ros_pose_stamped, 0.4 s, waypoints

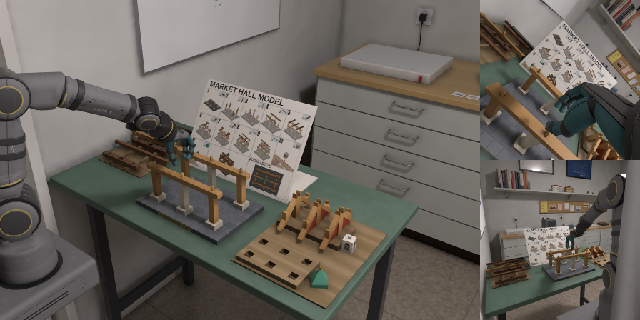R 492 -78 178, 8 4 -100, 100 1 8, 29, tips 13 19 105, 17 60 106, 3 60 105. Base. Camera -319 -925 803, 69 54 -48, 62 -79 0
pose: {position: {x: 0.4919, y: -0.0780, z: 0.1781}, orientation: {x: 0.703, y: 0.710, z: 0.040, w: 0.015}}
gripper: {position: 0.0288}
thumb: {thumb_x: 0.0126, thumb_y: 0.0186, thumb_z: 0.1045}
index: {index_x: 0.0174, index_y: 0.0599, index_z: 0.1057}
middle: {middle_x: 0.0033, middle_y: 0.0600, middle_z: 0.1052}
base: {forward: 0.0000, left: 0.0000, turn_left: 0.000}

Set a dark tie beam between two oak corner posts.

pose: {position: {x: 0.5629, y: 0.0661, z: 0.1731}, orientation: {x: 0.700, y: 0.714, z: 0.020, w: 0.006}}
gripper: {position: 0.0290}
thumb: {thumb_x: 0.0128, thumb_y: 0.0182, thumb_z: 0.1046}
index: {index_x: 0.0174, index_y: 0.0600, index_z: 0.1057}
middle: {middle_x: 0.0034, middle_y: 0.0601, middle_z: 0.1051}
base: {forward: -0.0002, left: -0.0002, turn_left: 0.000}
